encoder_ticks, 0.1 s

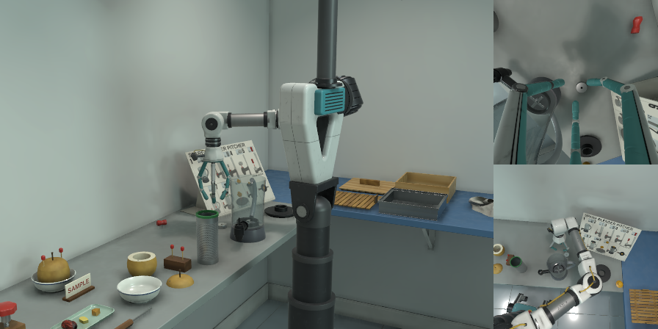R joints 66 46 -71 81 -106 89 -95, 571 -242 133, -1 0 -100, 61 -79 -1, 52, tips 0 -33 200, 28 16 200, -28 16 200. Torso joints 465. Base. Camera -772 1390 716, 58 -79 -21, -81 -59 0
2799,2572,1240,2968,837,3058,963,52,0,-33,200,28,16,200,-28,16,200,465,0,0,2048

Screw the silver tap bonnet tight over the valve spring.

2743,2585,1226,2909,818,2970,865,53,0,-33,200,29,16,200,-28,16,200,465,0,0,2048
